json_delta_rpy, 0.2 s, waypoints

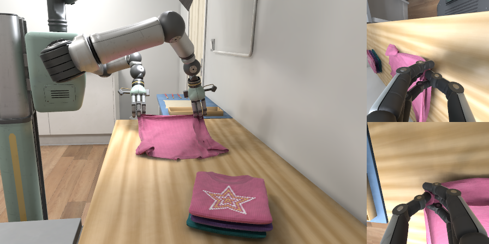R 642 15 76, 26 12 -96, -22 -96 -18, 0, tips 0 -2 142, 23 -1 143, 0 14 149, -23 1 143. L 367 95 72, -12 -61 -78, 15 77 -62, 0, tips 0 3 142, 23 4 143, 0 -14 149, -23 4 143. Base. Camera 104 -1183 398, 34 90 -27, 94 -35 3

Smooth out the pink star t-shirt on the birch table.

{"right": {"position": {"x": 4.6, "y": 17.6, "z": -16.0}, "rotation": {"roll": -3.0, "pitch": -0.6, "yaw": 0.0}, "thumb": {"thumb_x": 0.0, "thumb_y": 10.1, "thumb_z": -5.7}, "index": {"index_x": 0.0, "index_y": 0.7, "index_z": 0.0}, "middle": {"middle_x": 0.0, "middle_y": -16.4, "middle_z": -6.3}, "ring": {"ring_x": 0.0, "ring_y": -1.1, "ring_z": -0.5}}, "left": {"position": {"x": 3.4, "y": 18.1, "z": -15.0}, "rotation": {"roll": 2.0, "pitch": 0.0, "yaw": -1.0}, "thumb": {"thumb_x": 0.0, "thumb_y": -12.0, "thumb_z": -6.2}, "index": {"index_x": 0.0, "index_y": -0.5, "index_z": 0.0}, "middle": {"middle_x": 0.0, "middle_y": 17.9, "middle_z": -6.7}, "ring": {"ring_x": 0.0, "ring_y": -0.9, "ring_z": 0.1}}, "base": {"forward": -0.1, "left": 0.1, "turn_left": 0.0}}
